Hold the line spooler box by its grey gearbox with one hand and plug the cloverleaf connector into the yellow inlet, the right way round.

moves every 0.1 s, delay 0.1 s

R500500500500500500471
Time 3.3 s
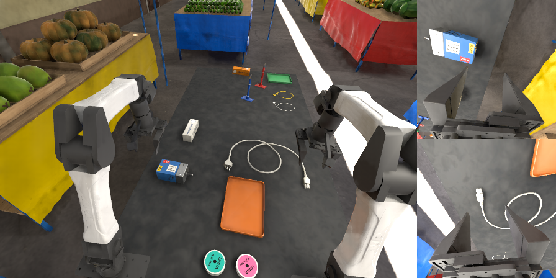C542 R588633361499600501401499512075 L441633378501600501401501511075

R501502501 L503500499500496501500
R503505502499501500500 L508501497500491502500
R504507503498501500500 L514502496501483503500
R505510504497501500500 L519504495501477504500
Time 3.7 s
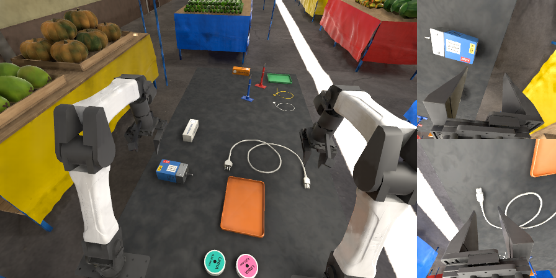C542 R588633361499600500401499513046 L442633377501600500400501509075

R505510504497501500500 L522504496502472505500
R504510503496500500500 L524505497502469505500
R505511502496500500500 L524505497503468505500
R506512502496500500500 L524506497503467505500
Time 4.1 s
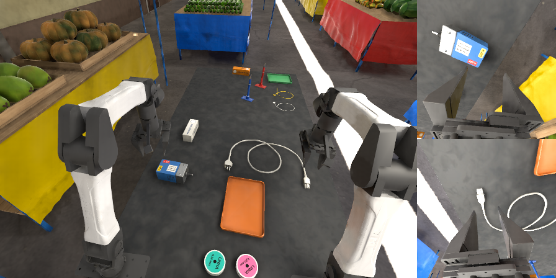C542 R589636362499600497401499514046 L448635375497600500401497487075

R507513501495500500500 L523506497503467505500
R507514501495500500500 L523506498504466506500
R507514502495500500500 L522506499504466506500
R507514502495500500500 L522506500505466506500
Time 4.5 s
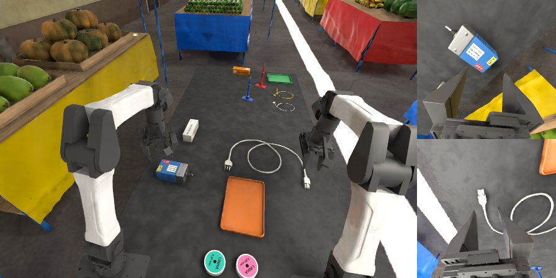C542 R590640363498600493401499515046 L453641370459591507410458511075

R507513502495500500500 L521506500505466505500
R506511501 L521506500506467505500
R506510500496499500500 L520505501507467505500
R505510500496499500500 L520506502507467505500
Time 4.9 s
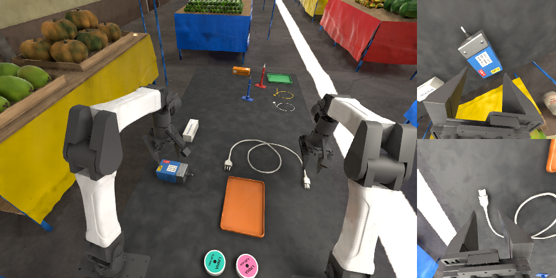C542 R592644364498599489401499516046 L462639372489599499422491438075

R506510501496499500500 L519506503508467505500
R505510501496500499500 L517506504508466505500
R505508500496500499500 L515506504508467505500
R505507498 L514506504509467504500
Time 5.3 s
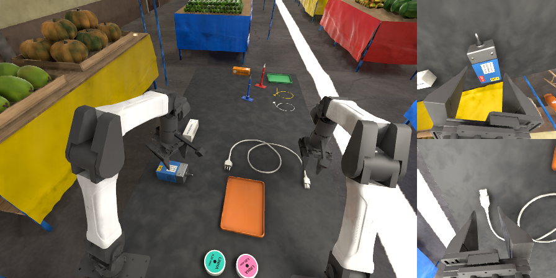C542 R593647365497599486401500517046 L468641371484599500443491419075

R505506498497500500500 L512506504509469504500
R505506498497500500500 L510504504509472504500
R505507499 L508503505508475503500
R504507500497499500500 L507502506507479503500
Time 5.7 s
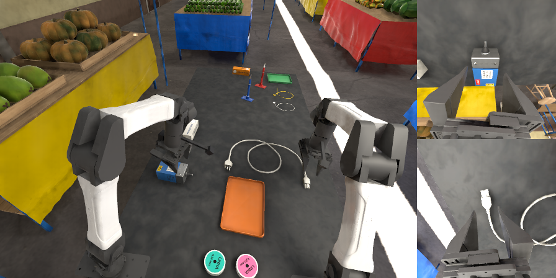C542 R594649364497599484402500518046 L472643370480598502465495406075

R504505499 L504501505506484502500
R503504499
hold
hold
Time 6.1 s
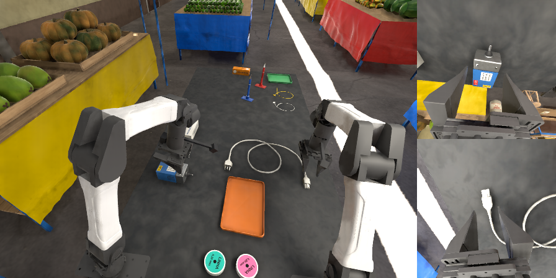C542 R595651365497598482402500518046 L474643371478598503479498402075

L499500503502497500500
R500504496497499500500 L499505502500497499500
R499507494494498500500 L499511500498496499500
R498511493493498500500 L500515499498496498500
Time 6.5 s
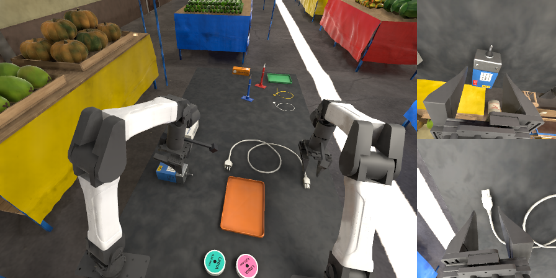C542 R594651365497598482402500517046 L473644371478598502481498402075

R498514493492498500500 L501517499
R499516495 L502518500499497498500
R499519497 L503518502
R500518498 L503519503
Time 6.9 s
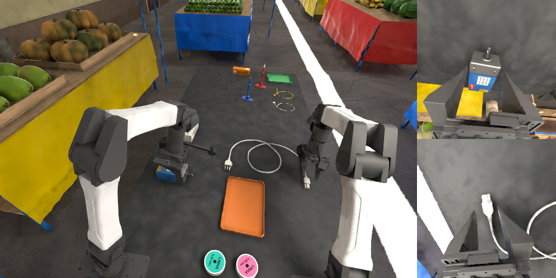C542 R594655363496597475401500516046 L472648370478598499483496402075

R501517500 L503519503
R502514502 L503518503
R503512502 L503517504
L503513504
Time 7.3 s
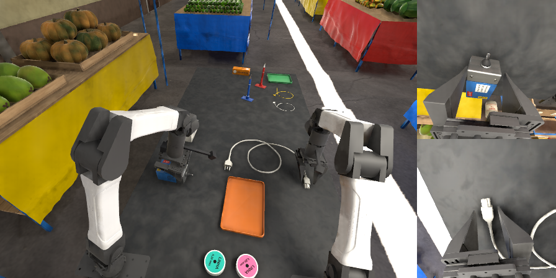C542 R593659362496596473401500516046 L472654370478598499484495401075

hold
hold
hold
hold
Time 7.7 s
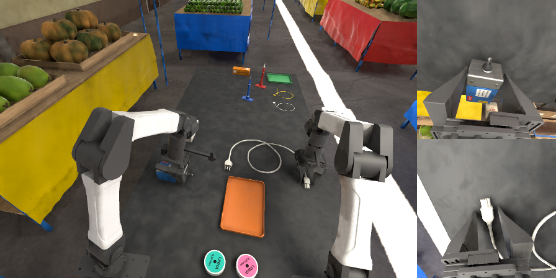C542 R593660362496596474401500516046 L473656370479598500484496401075

R502503501500499499460 L502502501500499499460
R502503501499499499460 L502502501500499499460
R502502501499499499460 L502502500500499499460
R502502501500499499478 L501502500500499499490
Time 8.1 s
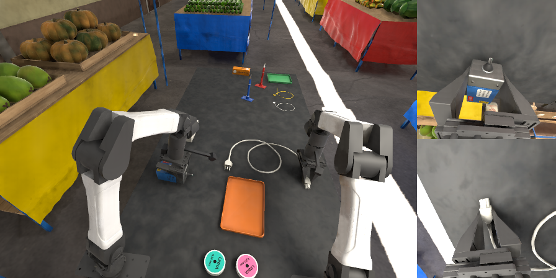C542 R593661362496596474401500516022 L473656371479598500484497401065

R502500500 L501501500499499499490
R503492499500499499500 L500496499499499500490
R502482498500500499500 L499491498
R498472499502501499500 L498488497
R493466498503502499500 L498487497
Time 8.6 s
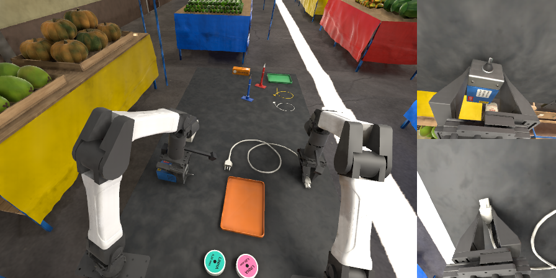C542 R594659363496597474401500516022 L473655371480598500484497401065

R492472496502502500500 L497489497
R493482496
L498494498
hold
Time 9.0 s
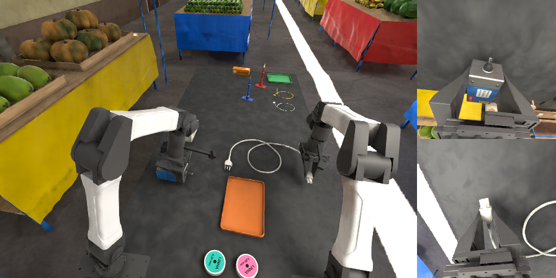C542 R592652363497597477401501517022 L473653370479598499484496401065

R497497499500502500500 L499495500501500501500
R493498501501504500500 L499496500501505500500
R488499503502505501500 L498498500502511500500
R484499505502507501500 L497498499502519500500
R482500507503508501500 L497498498502525501500
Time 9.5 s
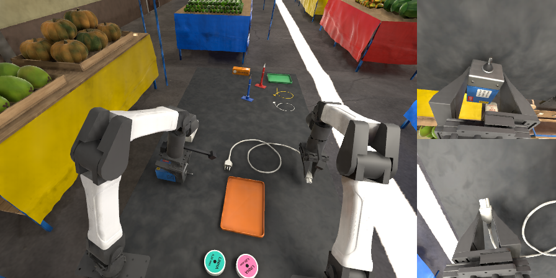C542 R591651362497597477402501518022 L473653370480598499482496402065

R480499509503510500500 L497497499503529501500
R479499509504511500500 L497497499503531502500
R477498509504512500500 L497497499503532501500
R475498510504513500500 L498497499503533501500
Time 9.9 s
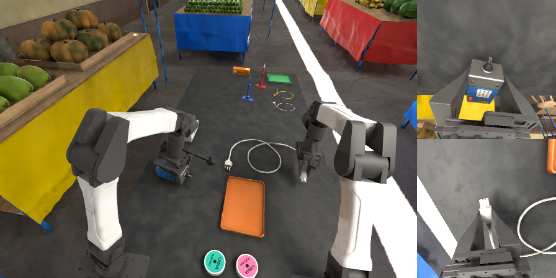C542 R586651364495598478403501524022 L473653368481598504461496408065

R474497510503514501500 L498497498503533500500
R474497509503515501500 L499497498502534500500
R474497509503515501500 L499497498502534499500
R473497508503515501500 L500497498502533499500
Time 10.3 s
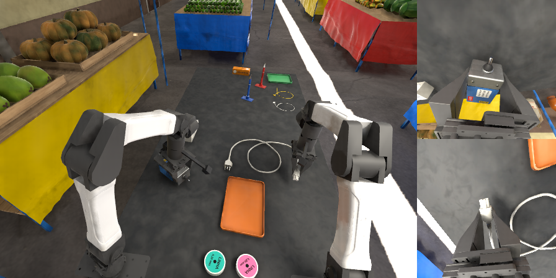C542 R580651365494598481406501533022 L472653366483598509437497423065

R473497508503515501500 L500498498502533498500
R473497507502515501500 L500498499502533498500
R473497507502515501500 L500498500503533498500
R472496507502515501500 L500497501503533498500
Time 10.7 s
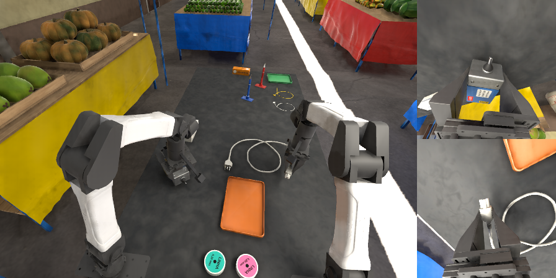C542 R572650367492598484411500545022 L472653364488598513416497447065

R472496506502515502500 L500497501503533498500
R472496506502515502500 L501497501503533498500
R472496506502515502500 L501497501503533498500
R472496507502515502500 L501497501503533498500
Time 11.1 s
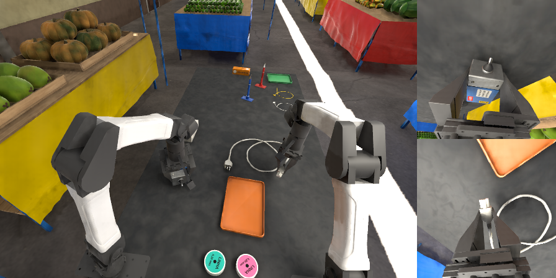C542 R566650368490598485416500554022 L471653363492598516405498469065

R472496507502515502500 L501497502503533498500
R472496506501515503500 L502497502503533498500
R473496506501515503500 L502497502503533498500
R473496506501515503500 L502497501504533498500
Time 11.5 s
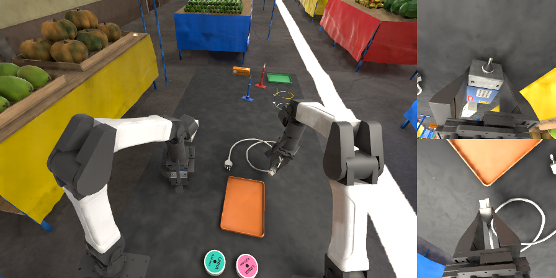C542 R558649369488598487423499564022 L470653361498599517400498500065

R473495506501515503500 L502497501504533497500
R473495506501515503500 L502497501503533497500
R473494506501515503500 L502497501503533497500
R473493506500515503500 L502497501503533497500
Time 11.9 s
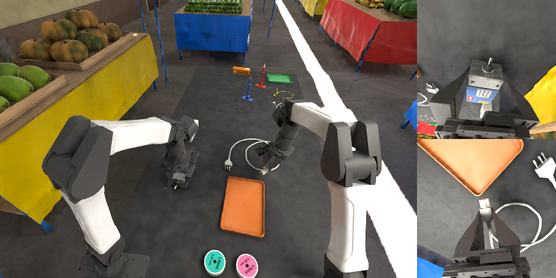C542 R552649369485598488430498572022 L470653359503599517403499525065

R472494507500515503500 L502497500503533497500
R472495506500515503500 L502497500503533497500
R472495506500515503500 L502497500503533497500
R471495505500515503500 L502497500503533497500
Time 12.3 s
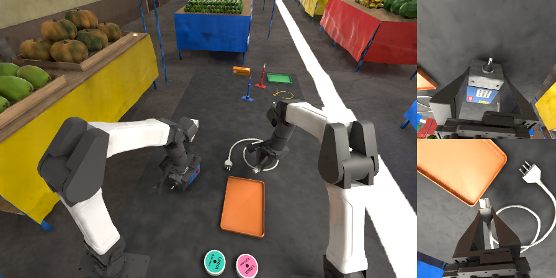C542 R545648370483598489439498579022 L469653358509599515414500551065

R471495505499515504500 L502498499502534497500
R470495505499515504500 L502499497501534498500
R470495505499515504500 L502500497501533498500
R468495504499514504500 L502500497501533497500
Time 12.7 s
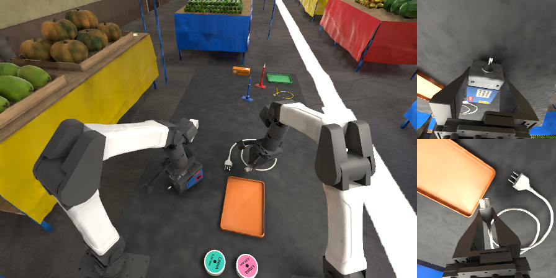C542 R537647370480598490449498586022 L468653356513598511432501573065

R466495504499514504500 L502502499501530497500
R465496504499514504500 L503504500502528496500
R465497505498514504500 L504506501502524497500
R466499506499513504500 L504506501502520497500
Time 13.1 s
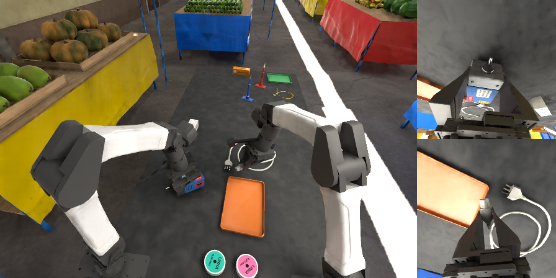C542 R529647370478597491458499591022 L468654355516599507454501589065

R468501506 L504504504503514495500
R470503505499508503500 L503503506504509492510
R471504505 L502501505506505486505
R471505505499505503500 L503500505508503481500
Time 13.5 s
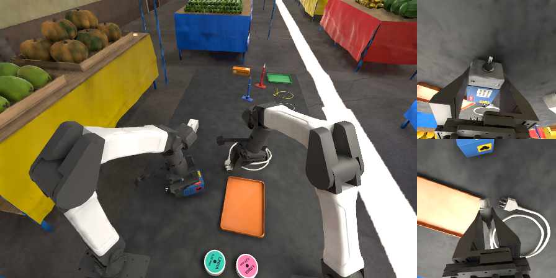C542 R520647370475597492466499594022 L467656354519598505467502594069

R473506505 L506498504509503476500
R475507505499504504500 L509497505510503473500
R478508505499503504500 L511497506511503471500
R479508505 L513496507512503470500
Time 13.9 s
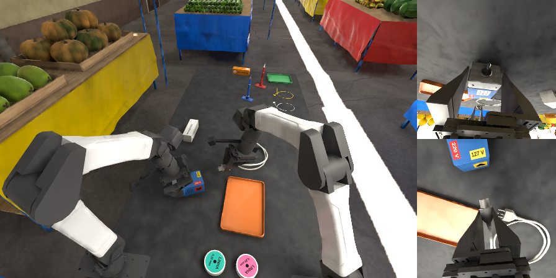C542 R513649371474596491468500595022 L465656354534593510466502594070

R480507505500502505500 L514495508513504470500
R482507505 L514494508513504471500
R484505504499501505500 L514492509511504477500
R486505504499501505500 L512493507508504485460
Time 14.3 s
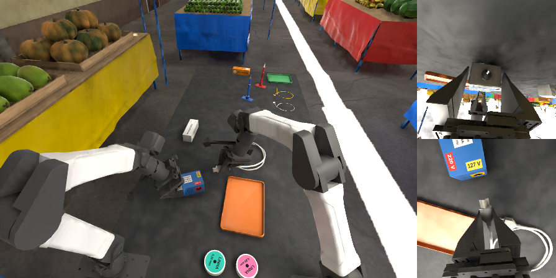C542 R508651371472596491469500595022 L465657354556581518466503594070

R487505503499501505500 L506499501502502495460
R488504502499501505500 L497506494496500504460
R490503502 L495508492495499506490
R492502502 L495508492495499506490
